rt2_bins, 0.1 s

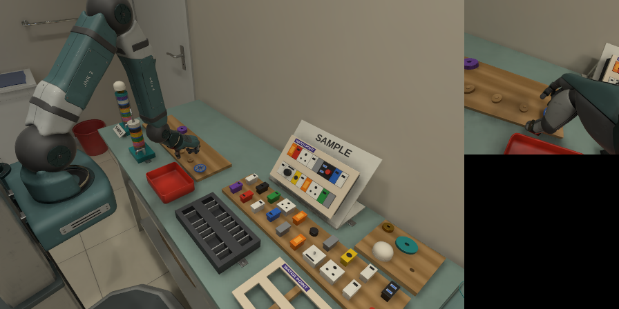R 500 102 83, 12 37 -92, 95 -32 0, 38, tips 15 10 125, 15 83 126, 6 43 74. Base. Camera -14 -659 718, 58 58 -58, 70 -71 -1

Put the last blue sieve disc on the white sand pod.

0 131 118 123 128 127 122 154 128 128 128 128 128 128 128 128 128 128 128 128
